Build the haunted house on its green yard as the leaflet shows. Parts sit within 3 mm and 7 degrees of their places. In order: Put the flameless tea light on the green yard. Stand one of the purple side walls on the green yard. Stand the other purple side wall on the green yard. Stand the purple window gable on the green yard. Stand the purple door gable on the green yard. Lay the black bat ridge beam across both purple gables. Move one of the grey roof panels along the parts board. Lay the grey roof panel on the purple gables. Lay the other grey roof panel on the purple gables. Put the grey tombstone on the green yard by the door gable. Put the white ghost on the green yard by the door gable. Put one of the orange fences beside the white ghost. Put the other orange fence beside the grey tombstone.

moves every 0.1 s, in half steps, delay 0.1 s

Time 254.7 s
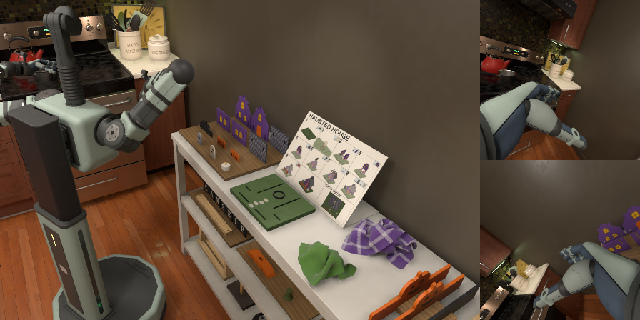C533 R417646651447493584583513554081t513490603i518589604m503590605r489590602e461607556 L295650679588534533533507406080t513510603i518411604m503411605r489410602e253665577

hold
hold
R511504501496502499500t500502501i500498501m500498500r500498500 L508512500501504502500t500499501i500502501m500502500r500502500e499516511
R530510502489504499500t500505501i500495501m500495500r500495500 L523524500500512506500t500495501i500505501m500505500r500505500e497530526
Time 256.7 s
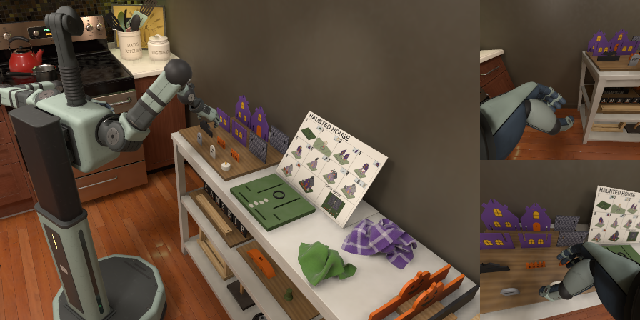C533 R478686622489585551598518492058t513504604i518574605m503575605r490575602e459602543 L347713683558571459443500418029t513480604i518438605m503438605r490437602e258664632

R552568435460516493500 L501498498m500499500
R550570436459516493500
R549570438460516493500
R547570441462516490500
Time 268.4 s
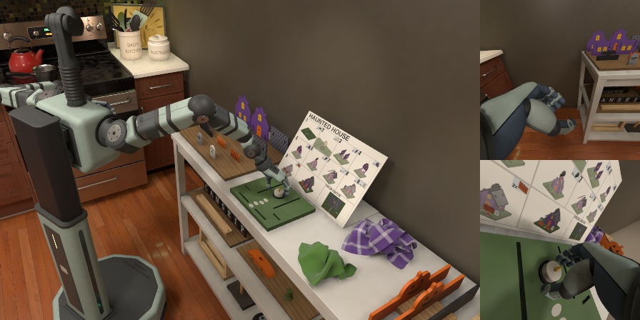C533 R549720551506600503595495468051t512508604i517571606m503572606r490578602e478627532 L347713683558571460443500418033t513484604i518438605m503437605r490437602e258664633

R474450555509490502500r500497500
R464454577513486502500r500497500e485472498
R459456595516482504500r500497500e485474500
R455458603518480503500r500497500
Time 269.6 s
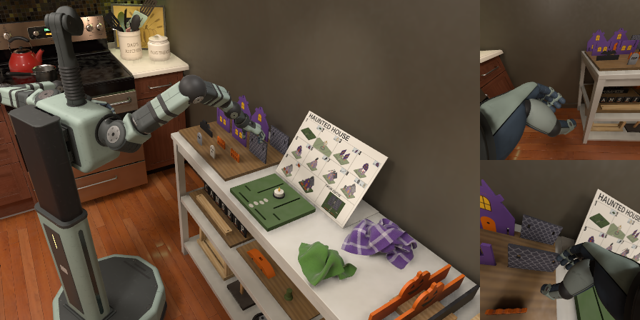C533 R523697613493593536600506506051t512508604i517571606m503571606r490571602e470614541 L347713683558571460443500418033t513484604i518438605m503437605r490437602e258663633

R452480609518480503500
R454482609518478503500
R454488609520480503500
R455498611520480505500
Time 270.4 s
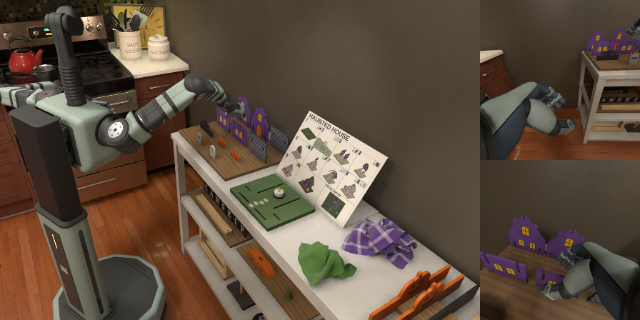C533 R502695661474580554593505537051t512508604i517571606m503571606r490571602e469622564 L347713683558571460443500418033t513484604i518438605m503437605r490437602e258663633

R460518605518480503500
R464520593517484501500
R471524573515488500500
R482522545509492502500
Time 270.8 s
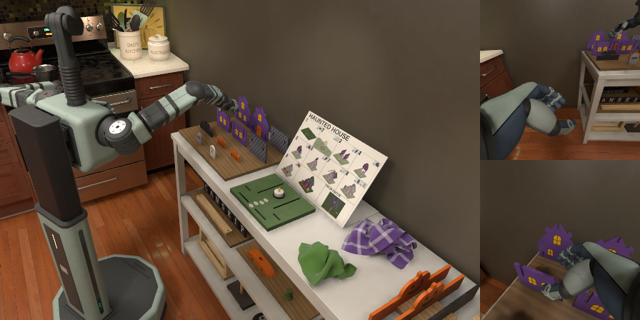C533 R494699683465573559587502549051t512508604i517571606m503571606r490571602e467634579 L347713683558571460443500418033t513484604i518438605m503437605r490437602e258664633

R493516519504496501500
R499510502
hold
hold
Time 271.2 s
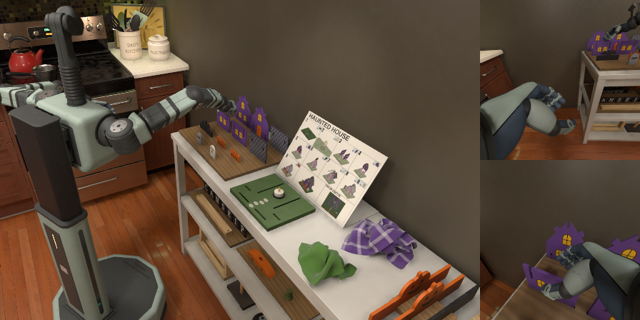C533 R492703688463571560586501551051t512508604i517571606m503571606r490571602e465640584 L347713683558571460443500418033t513484604i518438605m503437605r490437602e258664633

hold
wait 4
R503498495
hold
hold
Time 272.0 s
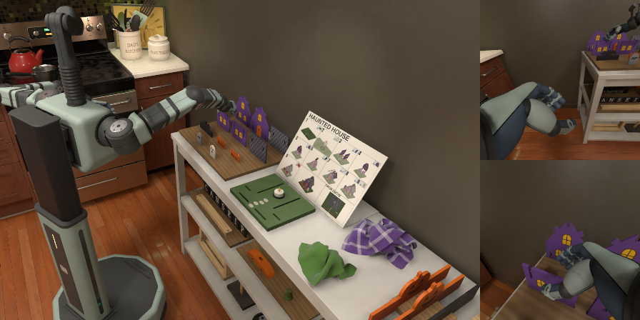C533 R492703688463571560586501551051t512508604i517571606m503571606r490571602e465641584 L347713683558571460443500418033t513484604i518438605m503437605r490437602e258664633

hold
R499506498t500504500i500498499m500496499r500497500
R499518498t500507500i500494499m500493499r500493500
R498532501t500511500i500491500m500490500r500490500
R497542503501498502500t500512500i500490500m500489500r500489500
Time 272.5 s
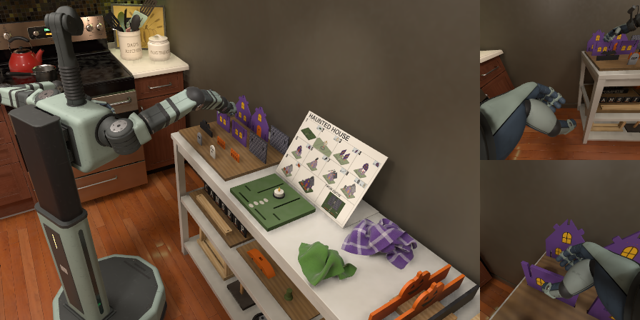C533 R492705688464571560586501551043t512512604i517567605m503567605r490567602e465642584 L347713683558571460443500418033t513484604i518438605m503437605r490437602e258664633

R497538503t500511500i500489500m500490500
R498524501t500503500i500498500m500499500
R499510498t500498500i501500500m500499500
Rt500499500i500499500m500498500r500497500
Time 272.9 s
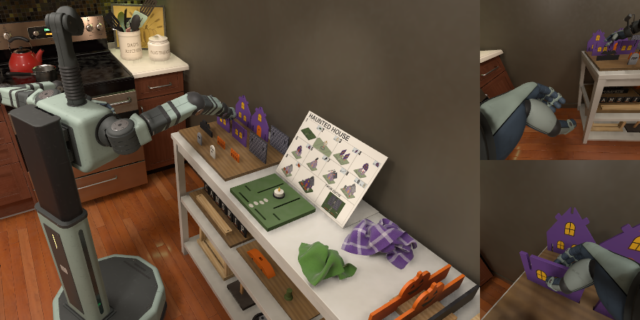C533 R492712689462571560585501552024t512522604i517558605m503558605r490558602e465648586 L347713683558571460443500418033t513484604i518438605m503437605r490437602e258664633

Rt500501500i500499500m500499500
Rt501508498i500495499m500499499
Rt500501500i500499500m500499500
Rm500500501
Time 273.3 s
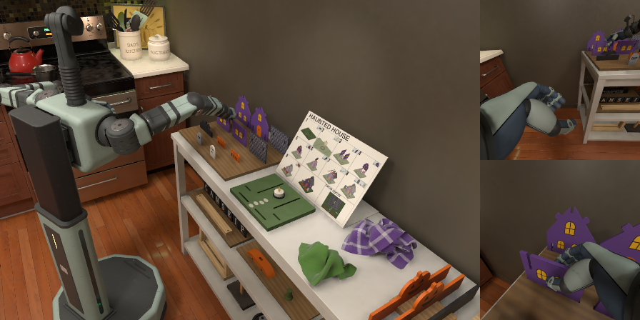C533 R492713689462571560585501552020t513524604i518556605m503557605r490555602e465648587 L347713683558571460443500418033t513484604i518438605m503437605r490437602e258664633

Rt500504500i500498500m500498500
Rt500506501i501497500m500496500
Rt500507500i501496500m500494498
Rt500508500i500496500m500494499
Rt501510498i500496499m500494498
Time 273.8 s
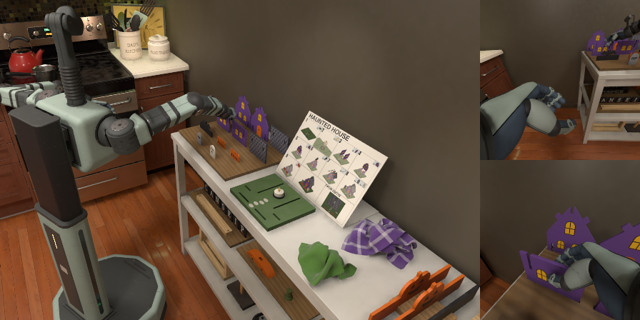C533 R492713689462571560585501552013t513528605i518554605m503553605r490555602e465648587 L347713683558571460443500418033t513484604i518438605m503437605r490437602e258664633

Ri499495499m500495498
Rt501507498i500495499m500495498
Rt501509497m500494498
Rt501512496i500496499
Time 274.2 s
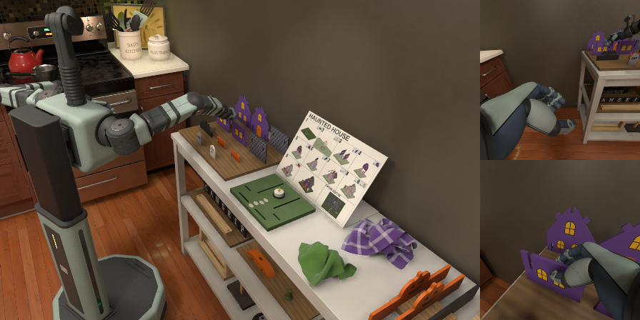C533 R492713689462571560585501552002t513534604i518549605m503548604r490555602e465648587 L347713683558571460443500418033t513484604i518438605m503437605r490437602e258664633

Rt501513496i499495499
Rt501514495m501495498
Rt501514495
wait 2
R499494498
R499488496
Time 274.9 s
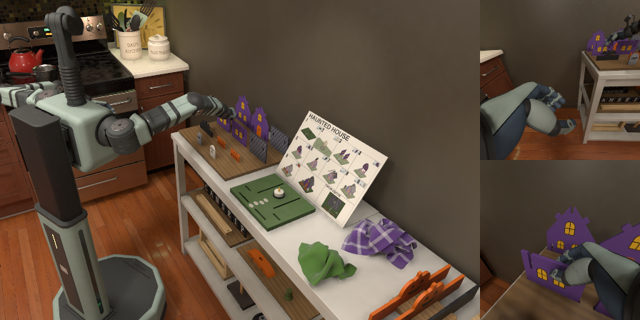C533 R492712689462571560585501552001t513535604i518550605m504549604r490555602e465648586 L347713683558571460443500418033t513484604i518438605m503437605r490437602e258664633

R497474490500502500500
R494460479502506499500
R485446456501512498500
R478442431499520496500
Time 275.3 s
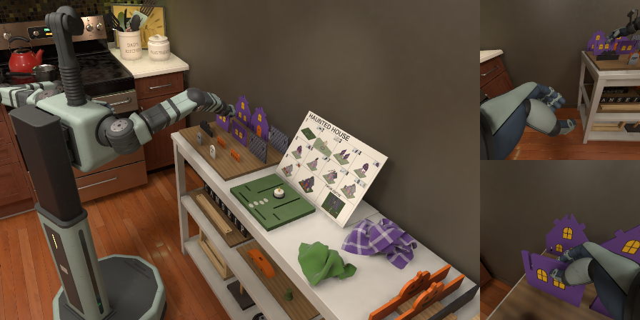C533 R491707687465570561587501549001t513536604i518550606m504549604r490555602e465643584 L347713683558571460443500418033t513484604i518438605m503437605r490437602e258664633

R482446407498528492500e512418434
R493456390500532492500e512430426
R511470380500534492500
R531482377498534492500
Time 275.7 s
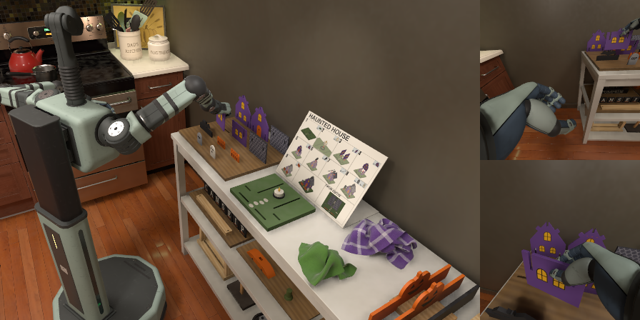C533 R489696667482572567595496531001t513536604i518550606m504549604r490555602e468626570 L347713683558571460443500418033t513484604i518438605m503437605r490437602e258664633

R544488377498534492500
R548490378500534492500
R551492375499536490500
R552492377497536490500
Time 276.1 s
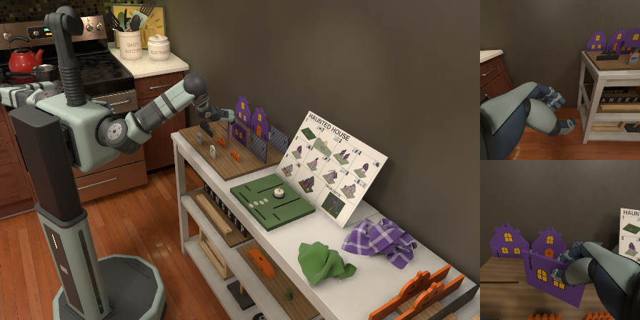C533 R498693641503573568599490506001t513536604i518550606m504549604r490555602e470618555 L347713683558571460443500418033t513484604i518438605m503437605r490437602e258664633

R552492377498536492500
R552492377500536492500
R552492377499536490500
R552492377499538490500
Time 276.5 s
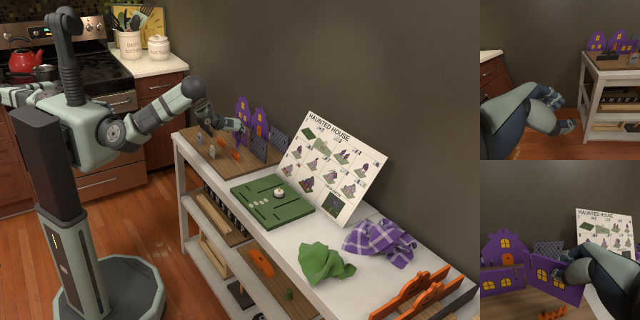C533 R509692616525573564597483482001t513536604i518550606m504549604r490555602e471616543 L347713683558571460443500418033t513484604i518438605m503437605r490437602e258664633

R554492376499538490500e504504455
R553494379498536492500
R556500378498536492500
R559506381499536490500
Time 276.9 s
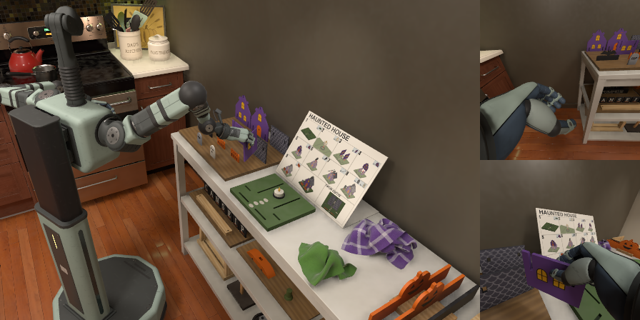C533 R521690591545571554588477458001t513536604i518550606m504549604r490555602e472616532 L347713683558571460443500418033t513484604i518438605m503437605r490437602e258664633

R563516386499536490500
R565524392499536490500
R567530393500536492500
R567532393500536492500e519538486
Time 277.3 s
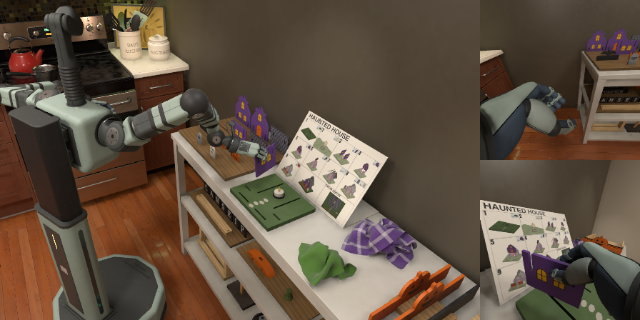C533 R537695564564567538570471434001t513536604i518550606m504549604r490555602e474622525 L347713683558571460443500418033t513484604i518438605m503437605r490437602e258664633

R562530399498534492500e519542488
R556532405498530492500e519542494
R542532428500522492500
R528530452500516494500
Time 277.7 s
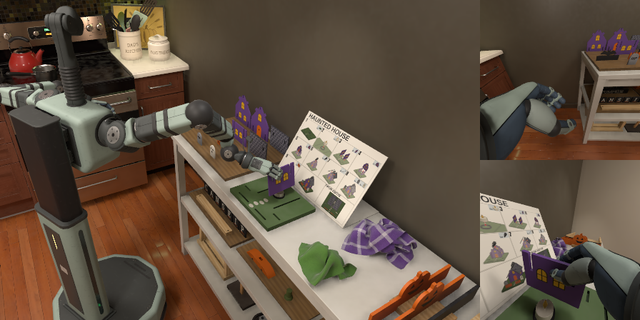C533 R549701546573564524554467422001t513536604i518550606m504549604r490555602e477628523 L347712683558571460443500418033t513484604i518438605m503437605r490437602e258663633

R514522475
R504514491500504500500
R498506499
hold
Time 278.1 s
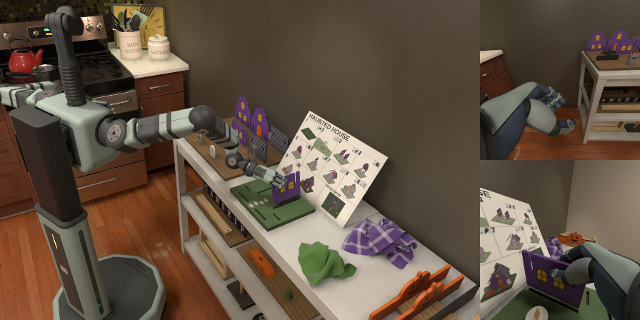C533 R552706542576563520549466419001t513536604i518550606m504549604r490555602e479633524 L347713683558571460443500418033t513484604i518438605m503437605r490437602e258663633

hold
hold
hold
hold
R499498498
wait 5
R498500501
R496500501
hold
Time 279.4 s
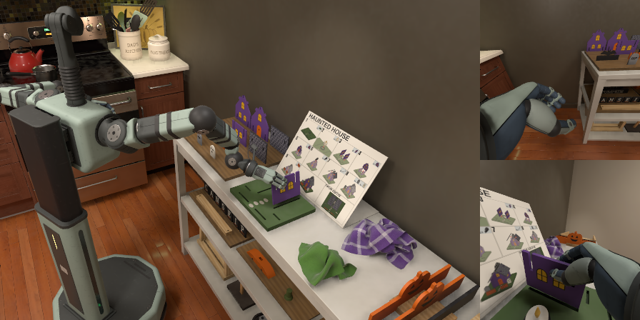C533 R552706542575563520549466419001t513536604i518550606m504549604r490555602e479634524 L347713683558571460443500418033t513484604i518438605m503437605r490437602e258663633

hold
hold
R499500498499500498500
R498502499497498497500
R496504499494498493500
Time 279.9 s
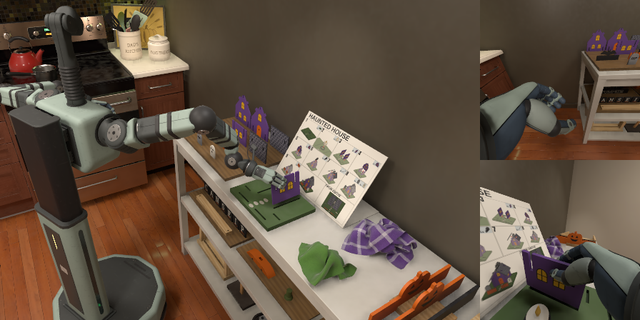C533 R551706542576562520549466420001t513536604i518550606m504549604r490555602e480634525 L347712683558571460443500418033t513484604i518438605m503437605r490437602e258663633

R496506499491500490500
R496506501490500488500
R496508501490498488500
R496508499493498490500
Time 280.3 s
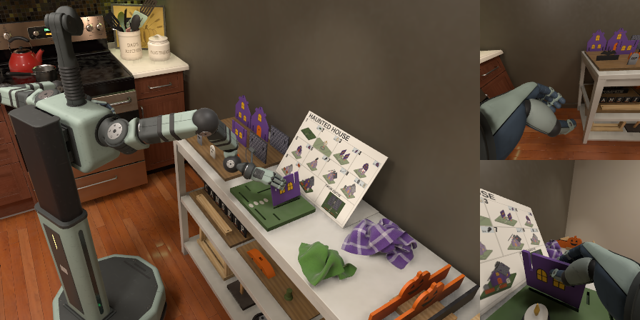C533 R551707542579558517547458422001t513536604i518550606m504549604r490555602e481638528 L347713683558571460443500418033t513484604i518438605m503437605r490437602e258663633

R498508499
R498506499499500498500
R496506501
R495504504
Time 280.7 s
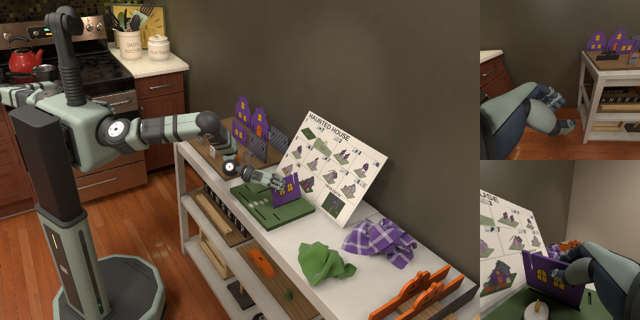C533 R551709543582555516546454424001t513536604i518550606m504549604r490555602e483642531 L347713683558571460443500418033t513484604i518438605m503437605r490437602e258663633

R495502504e501502518
R495500504e500496521
R494500502502500501500e500496515
R497498497505500503500e498488499
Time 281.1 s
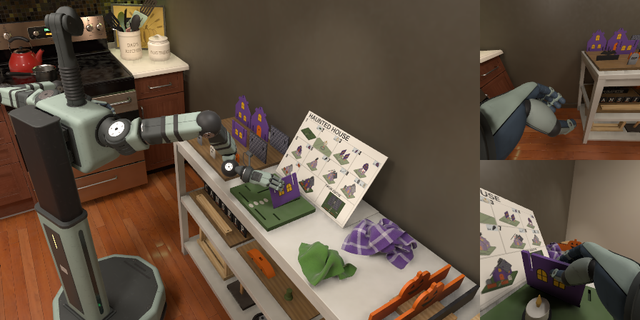C533 R550710544582555515546454424001t513536604i518550606m504549604r490555602e483642534 L347713683558571460443500418033t513484604i518438605m503437605r490437602e258664633

R502498491510500505500
R502498487513500509500
R504496484513500509500
R502496485513500509500
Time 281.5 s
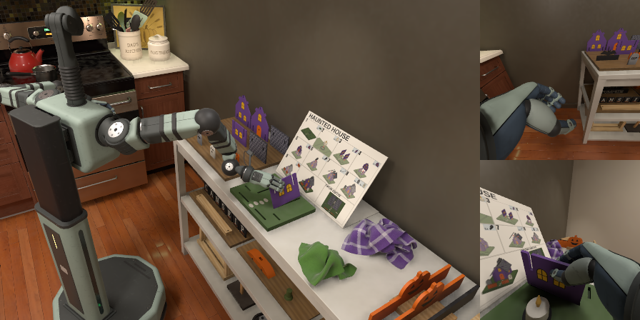C533 R550710543580557519547460421001t513536604i518550606m504549604r490555602e482638531 L347713683558571460443500418033t513484604i518438605m503437605r490437602e258663633

R502496487515500508500
R503496489515500508500
R505496488512500507500
R504496486512500507500
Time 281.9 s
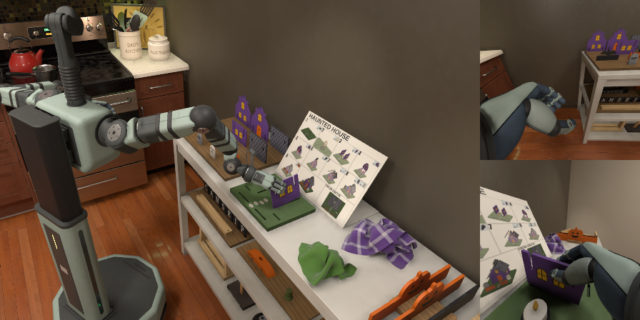C533 R551709540576560525549471418001t513536604i518550606m504549604r490555602e479633525 L347713683558571460443500418033t513484604i518438605m503437605r490437602e258663633

R504496486513500509500
R505498488510500512500
R508500491506500513500
R509502495503500512500
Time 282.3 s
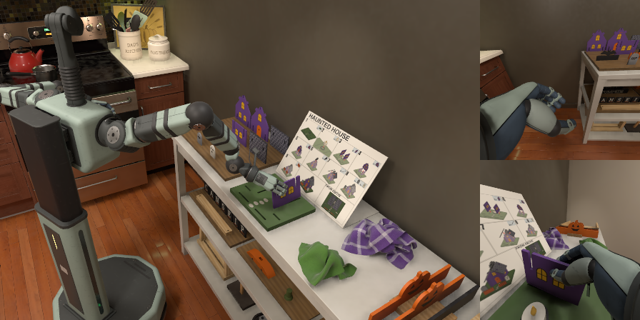C533 R552709538572563530551482416001t513536604i518550606m504549604r490555602e477628522 L347712683558571460443500418033t513484604i518438605m503437605r490437602e258663633

R508504498500500508500
R506506498500500506500
R502508499
R501508498
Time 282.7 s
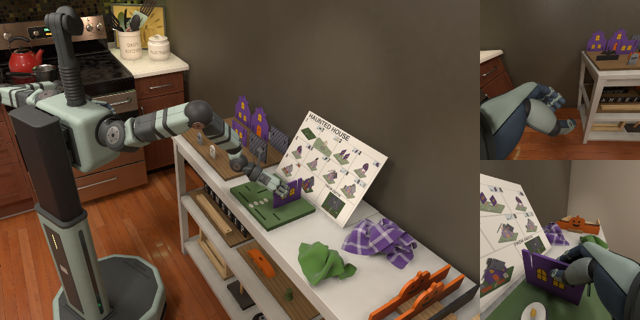C533 R554711538567567530552486416001t513536604i518550606m504549604r490555602e477628522 L347713683558571460443500418033t513484604i518438605m503437605r490437602e258663633

R499506498
hold
R498502499
hold
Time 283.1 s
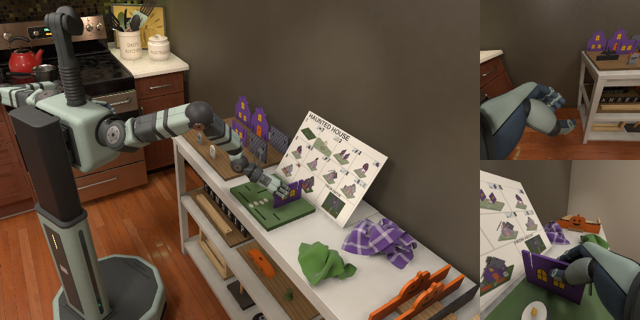C533 R554712538567567531552486416001t514536604i518550606m504549604r490555602e477629522 L347713683558571460443500418033t513484604i518438605m503437605r490437602e258663633

hold
hold
Rt499501499i500496499m500497499
Rt500501500i500499500m500499500
Rt500499500i500501500m500501500r500501500
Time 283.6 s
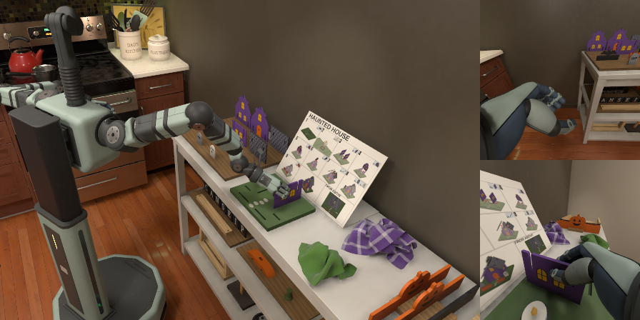C533 R554712538567567530552486416002t514535604i518550606m504549604r490555602e477629522 L347713683558571460443500418033t513484604i518438605m503437605r490437602e258663633

hold
Ri500502500m500502500r500502500
Rt500499500r500502500
Rt500496500i500505500m500505500r500505500
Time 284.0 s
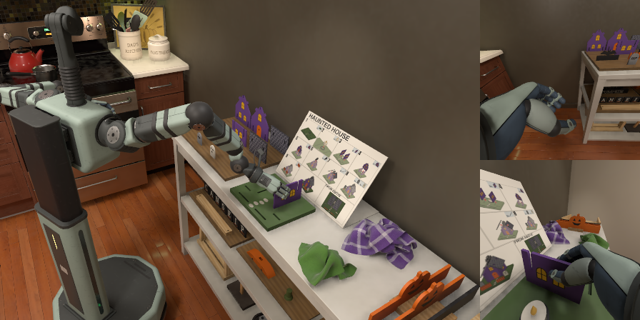C533 R554712538567567530552486416005t514534604i518552606m504551605r490557602e477629522 L347713683558571460443500418033t513484604i518438605m503437605r490437602e258663633

Rt499488500i500507500m500508500r500508500
Rt499486500i500509499m500511500r500510500
Rt499486500i500509499m500511500r500509500
Ri500505500m500506501r500505500
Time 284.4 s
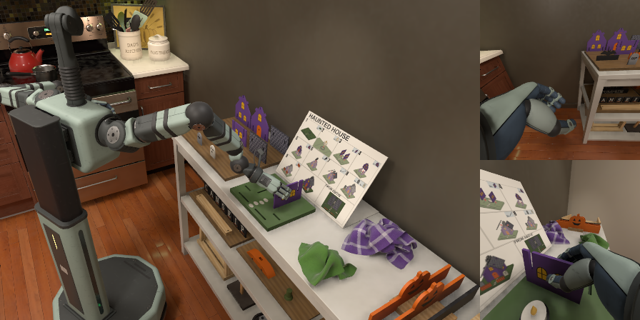C533 R554712538567567530552486416024t513523604i518560605m503560605r490565602e477629522 L347713683558571460443500418033t513484604i518438605m503437605r490437602e258663633

Ri500502500r500501500
Rm500499500r500499500
Rm500498500r500498500
R498494499t500499500r500497500
R497488497r500497500
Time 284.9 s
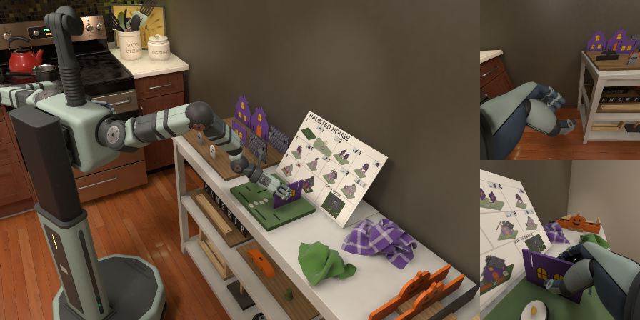C533 R554712538567567530552486416034t513517604i518563605m503563605r490567602e477629522 L347713683558571460443500418033t513484604i518438605m503437605r490437602e258663633

R495474497r500497500
R491458498
R488448503500496500500e477450515
R483444520500488500500e469436536
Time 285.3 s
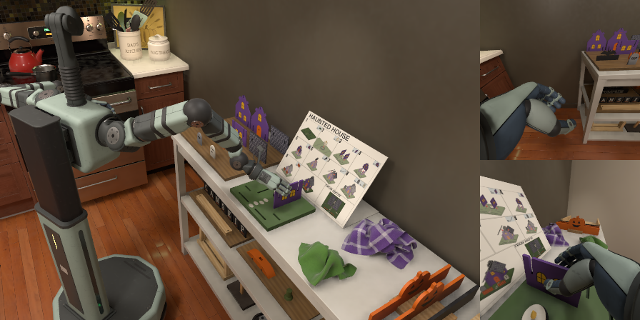C533 R553707538567567531552486416034t512516604i518563605m503563605r490564602e475625522 L347712683558571460443500418033t513484604i518438605m503437605r490437602e258663633

R477448544501478502500e465432554
R472460570499470504500e466442556
R470474592499462504500e473460537
R468486605499458504500
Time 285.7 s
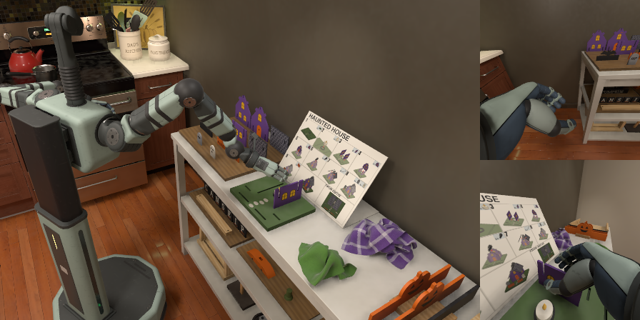C533 R549697547561568540564487424034t512516604i518563605m503562605r490564602e468612531 L347712683558571460443500418033t513484604i518438605m503437605r490437602e258663633

R466490607501458504500
R467490609501458504500
R467490611499456504500
R466492614500456506500
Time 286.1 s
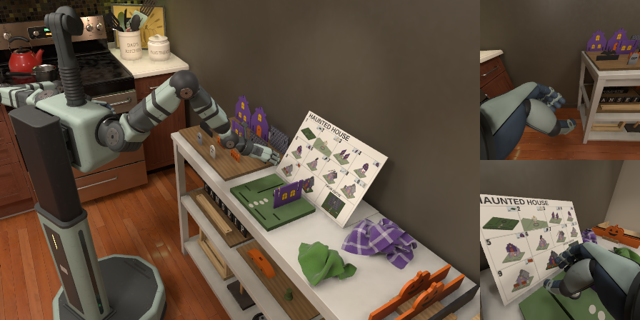C533 R541695570545570556584489447034t512516604i518563605m503562605r490564602e465608535 L347713683558571460443500418033t513484604i518438605m503437605r490437602e258663633

R466492612502456506500
R467490611501456504500
R467490611501456504500
R467492611499458504500
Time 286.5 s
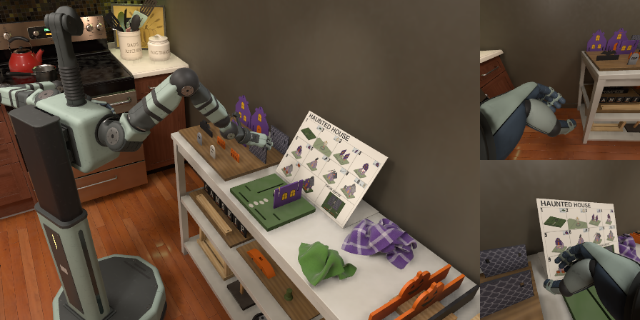C533 R533693595522571567597493476034t512516604i518563605m503562605r490564602e465608539 L347713683558571460443500418033t513484604i518438605m503437605r490437602e258663633

R467492611499458504500
R467492611501458504500
R467494611502456506500
R467498611502456506500
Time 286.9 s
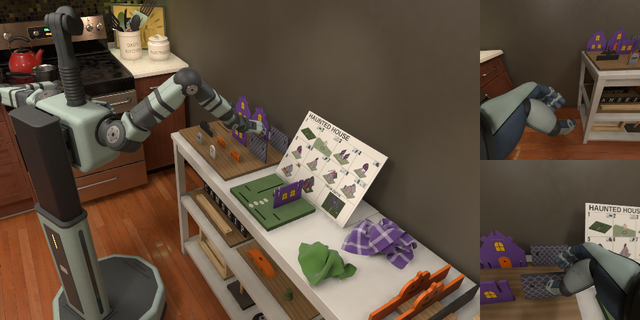C533 R526692620498572569600496507034t512516604i518563605m503562605r490564602e467611547 L347713683558571460443500418033t513484604i518438605m503437605r490437602e258664633

R468510605501458504500
R466526599499460504500
R469538586499464504500e523566552
R475544564501472504500
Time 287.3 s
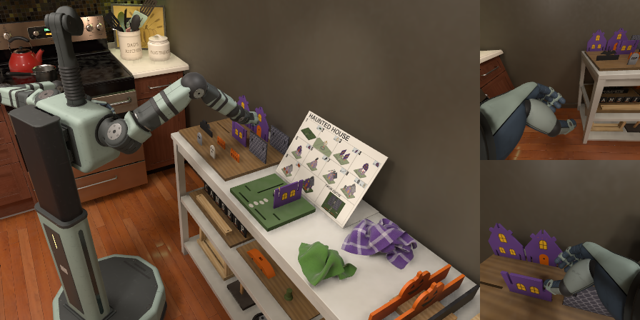C533 R518694643474571565593500538034t512516604i518563605m503562605r490564602e470619559 L347713683558571460443500418033t513484604i518438605m503437605r490437602e258664633

R486540537502482501500
R492528517502490499500
R495514506
hold
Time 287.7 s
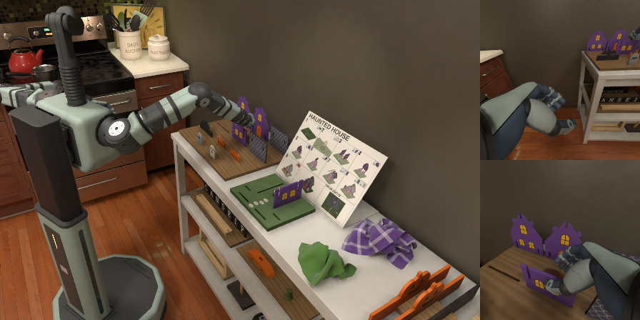C533 R513703653463571560586501552034t512516604i518563605m503562605r490564602e473630565 L347713683558571460443500418033t513484604i518438605m503437605r490437602e258663633

hold
hold
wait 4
R501500496
hold
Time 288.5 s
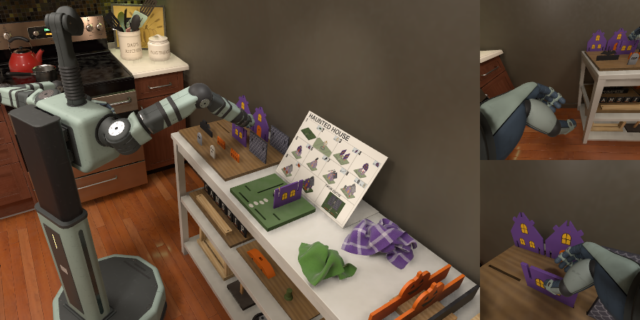C533 R513703653463571560586501552034t512516604i518563605m503562605r490564602e473631565 L347713683558571460443500418033t513484604i518438605m503437605r490437602e258663633

hold
hold
R499506498t500503500i500497500m500497500r500496500
R498516501t500505500i500496500m500495500r500494500
R495530504i500496500m500495500
